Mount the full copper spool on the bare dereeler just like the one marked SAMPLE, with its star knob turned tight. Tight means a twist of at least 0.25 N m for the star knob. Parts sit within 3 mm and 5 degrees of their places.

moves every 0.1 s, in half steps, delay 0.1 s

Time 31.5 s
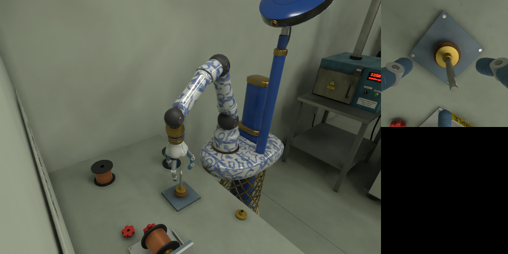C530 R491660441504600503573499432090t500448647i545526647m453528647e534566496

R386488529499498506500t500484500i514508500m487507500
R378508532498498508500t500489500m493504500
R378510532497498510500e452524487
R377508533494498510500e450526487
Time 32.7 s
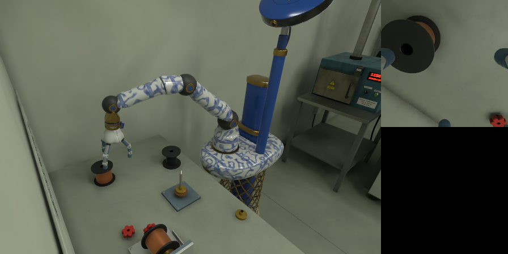C530 R416659460487599496576507435125t500429647i561535647m438536647e499587494

R407538525497498510500
R441546515
R474546506
R493528500
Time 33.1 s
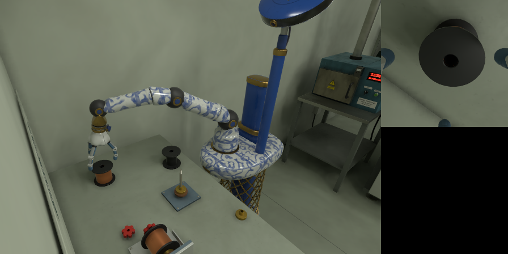C530 R400667464483598495576509436125t500429647i561535647m438536647e487603495

hold
R500500500
hold
R502504501t500496500i503502500m497501500
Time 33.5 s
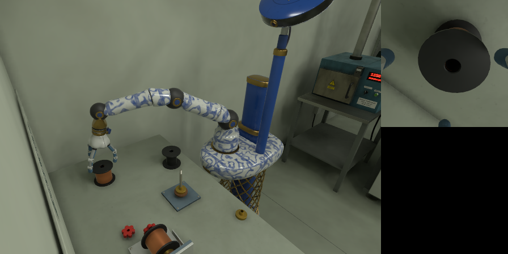C530 R399669464483598494576510436125t500429647i561535647m438536647e486604495

R506520506i504502500
R511540509
R509552508m499501500
R506556506
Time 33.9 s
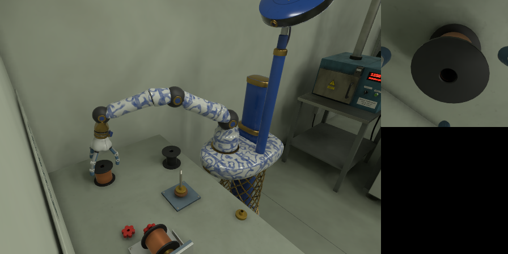C530 R401675465483598494576510436133t500425647i565537647m435537647e487603495

R501552503
R500544500
R500526500
hold
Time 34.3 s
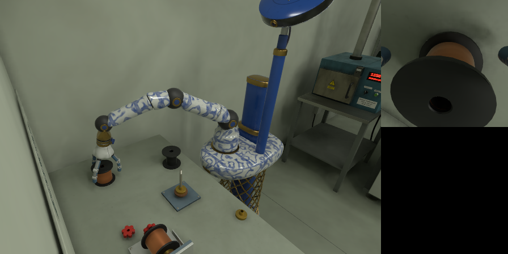C530 R401685466483598494576510436134t500425647i565537647m435538647e486604495

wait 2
R500498500t500503500i498499500m501499500
R500496500t500505500i496498500m503498500
Rt500505500
Ri496498500m503498500
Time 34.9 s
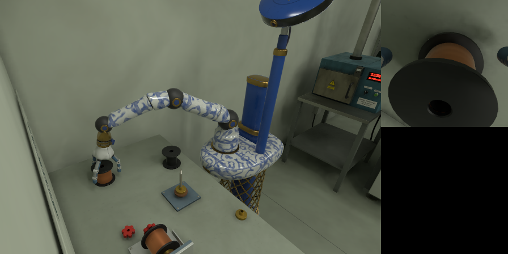C530 R401685466483598494576510436130t500428647i563536647m436537647e486604495

Ri497498500m503498500
Rt500501500i497498500m503498500
Rt500502500i497498500m503499500
Rt500503500i496498500m503499500
Rt500503500m503498500
Rt500503500i496498500m503498500
Rt500503500i496498500m503498500
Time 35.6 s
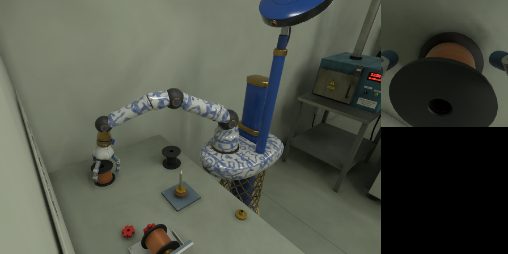C530 R401685466483598494576510436115t500434647i556532647m442533647e486604495

Rm503498500
Rt500503500i496498500m503498500
Rt500503500i496498500m503498500
Rt500503500i496498500m503498500
Rt500503500i496498500m503498500
Rt500503500i496498500m504498500
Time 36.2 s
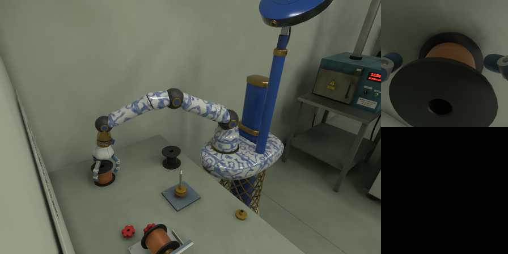C530 R401685466483598494576510436103t500439647i550529647m447530647e486604495

Rt500503500i496498500
Rt500503500i496497500m504498500
Rt500504500i496497500m504498500
Rt500504500i496497500
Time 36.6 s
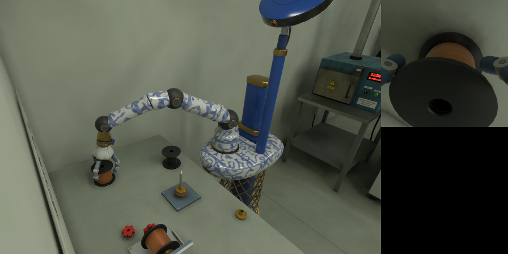C530 R401685466483598494576510436096t500442647i546527647m451528647e486604495

Rt500504500i496498500m504498500
Rt500498500i496498500m504498500
Rt500498500i496498500m504498500
Ri496497500m504498500
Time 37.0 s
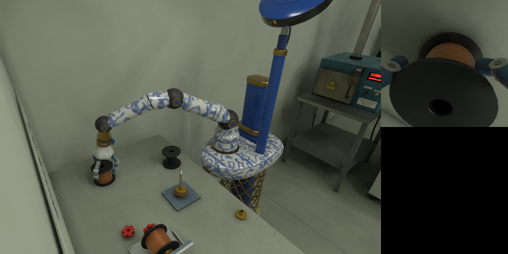C530 R401685466483598494576510436086t500445647i541524647m455526647e486605495

Ri496497500m504498500
Ri499500500m504497500
Rm504497500
Rm504497500
Rt500506500i493496499m506497499
R502496501t500518498i479488494m518490495
R505474499t500528496i468481488m529483489
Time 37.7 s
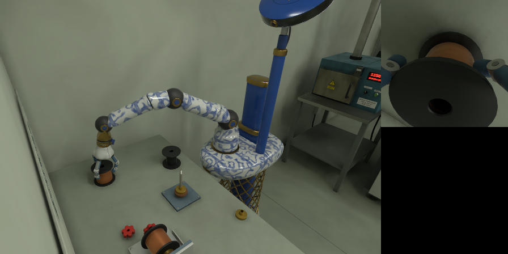C530 R401685466483598494576510436080t500444647i539522647m462522647e486604495

R516450496500502500500t500529495i466480485m532482487
R543436485500502500500t500524496i467479485m530480488
R575430478502502497500t500518496i468482485m531482487
R591436474m531483487
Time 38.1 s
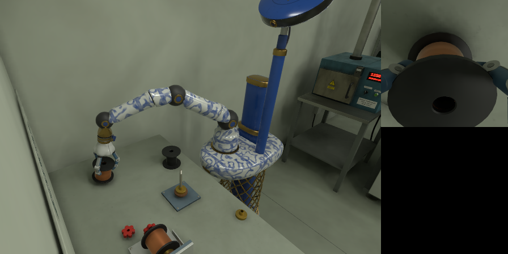C530 R405679465483598495575509435067t500455646i534519646m465520645e489599495

R594444473501500494500m530484488
R594448473501500494500
R594446473501502494500e566446494
R594442473503502495500
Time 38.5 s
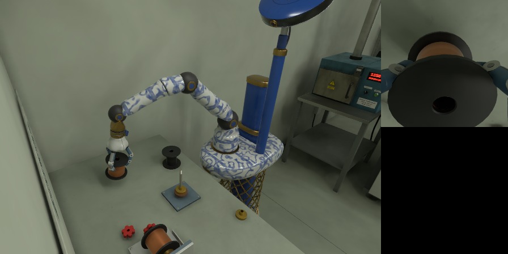C530 R422669460486599496575508435066t500455645i534520646m465520645e503584495

R591440474504502493500i467483485m531484488
R588438475
R591438474501500494500i467484485m531485488
R593440475501500494500
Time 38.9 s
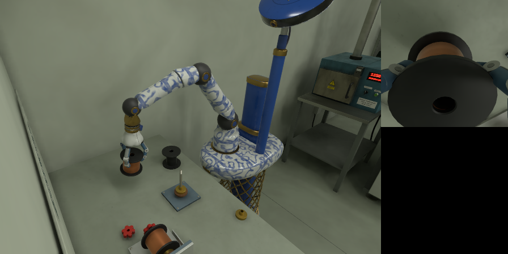C530 R444658454490599498574506433066t500455645i534520646m465520645e517574495

R591442474502502492500
R592448472502502492500
R597454472501502494500t500517497i467484485m531486488
R599460472503502495500
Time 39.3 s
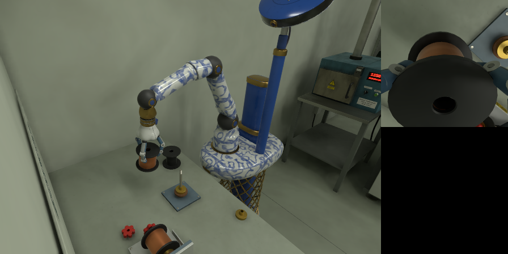C530 R460649449493600499574504433066t500456645i534520646m465521645e528568498

R599466472503500495500
R599474472502500492500
R594480473502502492500i466485485m532487488
R575486478
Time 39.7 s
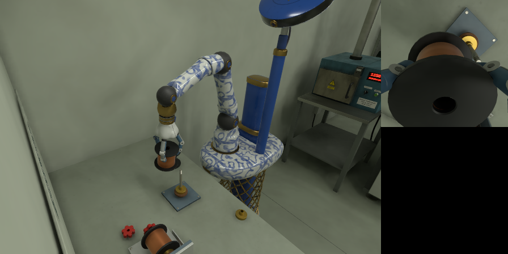C530 R481643443497600500573503432066t500456645i534520646m466521645e538564501

R549490487500500496500
R524492495
R508492498501500498500
hold
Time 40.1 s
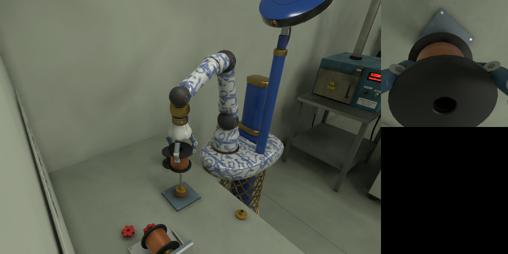C530 R495641439500600501573500432066t500456645i534521646m466521645e541563502

hold
R500500504495500497500
R500506504491500495500
R500508504491498492500
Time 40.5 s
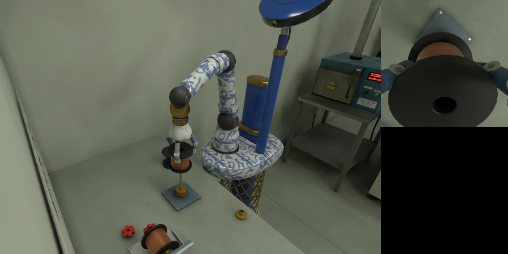C530 R495642439501600500573499431066t500456645i533520646m466521645e541563502

R498508503491498492500t500516498i466486485m532488489
R498508503493500496500
R501508503497500498500
R502508501
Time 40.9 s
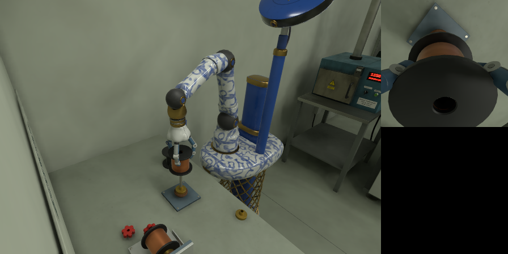C530 R495645439506600494573491432067t500456646i533521646m465521645e541563504

R500510500
R502522501
R501536503
R501546503t500515497i465486484m533488488
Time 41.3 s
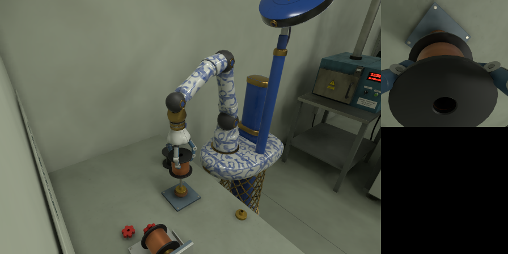C530 R495650439506600493573491432067t500456646i533521646m465522645e540563503

R501548503
R502548501
R502546501
R501546503
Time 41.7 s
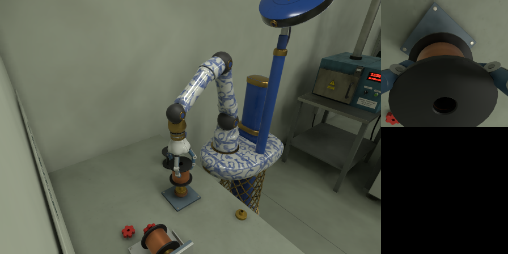C530 R495661440507600493573491433067t500456646i533521646m465522645e537565500

R501546503t500514497m533489488
R501536503
R501524503
R501508503
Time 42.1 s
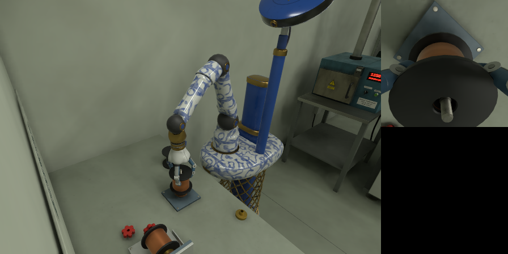C530 R495672440507600493573491433067t500456645i533521646m466522645e534567497

R501498503t500513498i465486484m534489488
hold
hold
R502498501t500506499i481493494m518493496
R502498501500498500500t500501500i499500500m500500501
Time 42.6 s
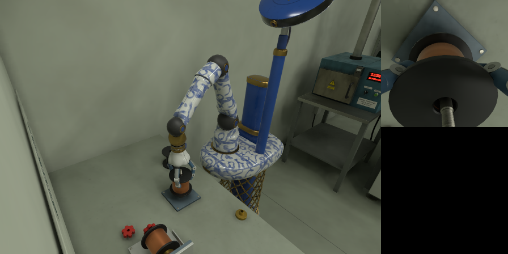C530 R495674440506600493573491433067t500456645i533521646m466522645e533567496

Rt500499500i501500500m499500500
R499498502t500499500i501501500m499500500
Rt500498500i501501500m499500500
Rt500498500i502501500m499500500
Rt500491500i511505500m492504500
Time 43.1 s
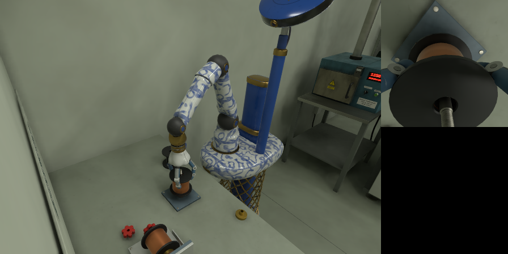C530 R495674440506600493574491433072t500454646i535523646m463524646e533567496

Rt500484501i518508500m485507500
Rt500481501i520509500m480509500
Rt500486501i517508500m483508500
Rt500487500i512507500m487507500
